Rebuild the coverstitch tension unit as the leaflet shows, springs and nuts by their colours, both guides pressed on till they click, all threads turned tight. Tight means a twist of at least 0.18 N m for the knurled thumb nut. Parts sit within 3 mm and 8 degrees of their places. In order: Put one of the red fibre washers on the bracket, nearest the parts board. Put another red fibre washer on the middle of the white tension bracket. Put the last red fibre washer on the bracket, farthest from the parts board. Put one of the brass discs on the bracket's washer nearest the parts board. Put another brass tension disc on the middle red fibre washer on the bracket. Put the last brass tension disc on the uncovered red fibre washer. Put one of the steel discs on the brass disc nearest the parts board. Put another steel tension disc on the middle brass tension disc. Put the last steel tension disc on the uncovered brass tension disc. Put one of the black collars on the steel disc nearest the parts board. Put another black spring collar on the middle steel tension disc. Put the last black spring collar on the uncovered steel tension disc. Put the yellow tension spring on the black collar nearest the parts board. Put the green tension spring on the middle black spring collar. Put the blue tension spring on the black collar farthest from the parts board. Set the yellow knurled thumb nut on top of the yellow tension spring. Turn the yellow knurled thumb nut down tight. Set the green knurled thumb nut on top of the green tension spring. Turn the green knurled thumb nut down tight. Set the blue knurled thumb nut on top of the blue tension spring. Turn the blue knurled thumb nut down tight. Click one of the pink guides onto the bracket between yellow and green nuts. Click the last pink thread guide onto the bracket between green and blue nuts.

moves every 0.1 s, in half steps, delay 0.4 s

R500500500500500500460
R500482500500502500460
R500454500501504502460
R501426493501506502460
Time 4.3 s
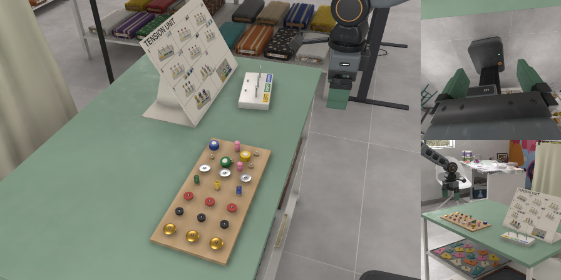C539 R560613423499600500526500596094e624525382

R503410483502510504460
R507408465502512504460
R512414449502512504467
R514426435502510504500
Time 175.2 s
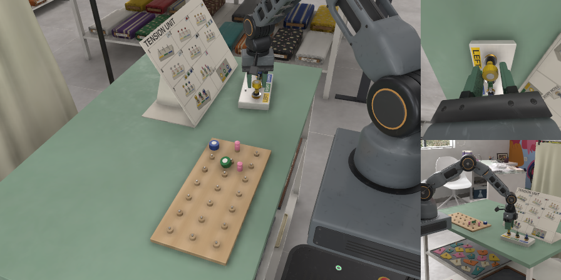C539 R526658511499600500400499493034e556555452

hold
hold
hold
hold
hold
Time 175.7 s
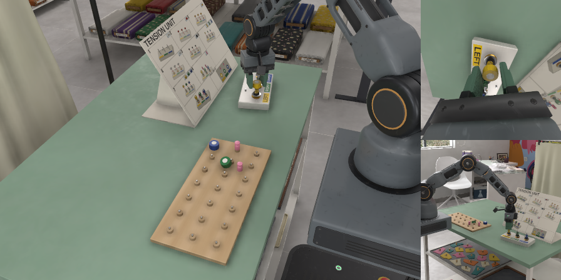C539 R526658511499600500402499481034e556554452

R497500499500526500495
R497500499500570500500
R497500499500602500500
R497500499500614500500
R497500499500618500500
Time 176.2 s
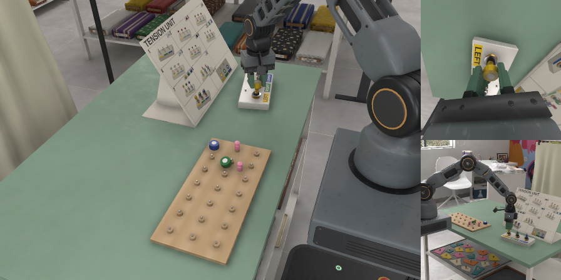C539 R527658511499600500402499481027e556554452

R497500499500618500500
R497500499500618500500
R497500499500618500500
R497500499500616500500
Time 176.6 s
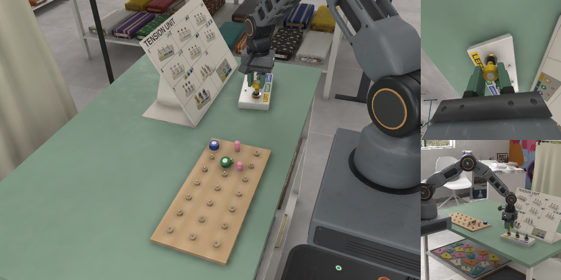C539 R527658511499600500409499541027e556554452

R497500499498616501500
R497500499498618501500
R497500499500618500500
R500500500500618500500
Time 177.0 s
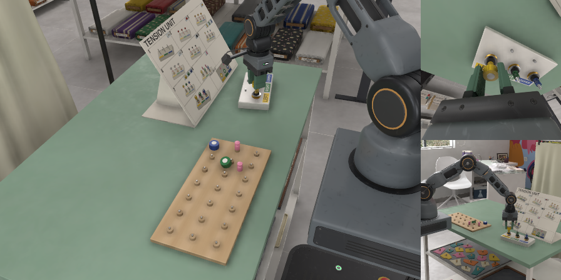C539 R527658511499600500470499595027e556554452

R500500500498618501500
R500500500498618501500
R498500501498616501500
R497500499498616501500
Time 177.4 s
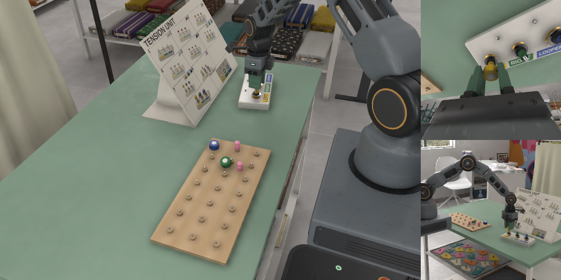C539 R527658511499600501550500586027e556554452

R500500500500616500500
R500500500500616500500
R500500500500616500500
R500500500500616500500
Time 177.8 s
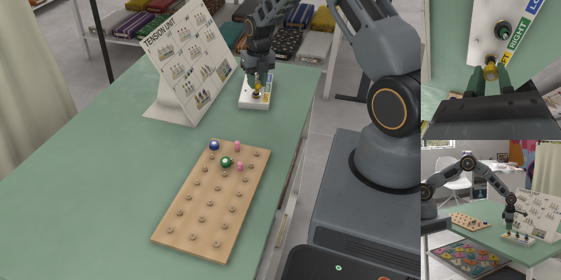C539 R527658511499600500598501520027e556554452

R500500500500616500500
R498500501500616500500
R498500501500616500500
R498500501500616500500
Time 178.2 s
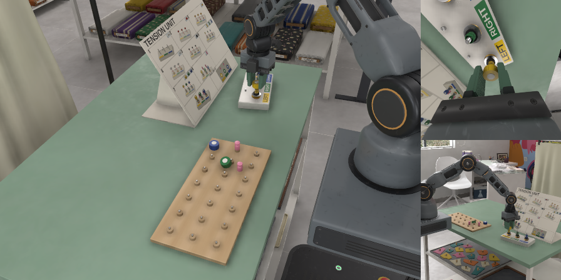C539 R527658511499600500581501441027e556554452

R498500501500616500500
R498500501500616500500
R498500501500616500500
R498500501498590501510
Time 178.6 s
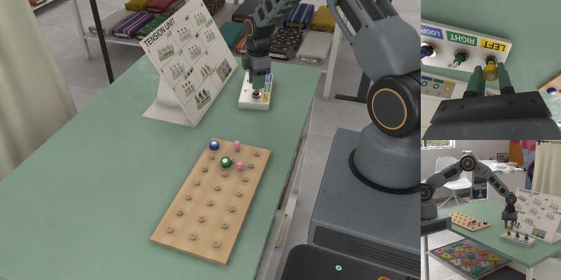C539 R527658511499600500510500401027e556554452

R498500501498546501508
hold
hold
R502500499500474500500
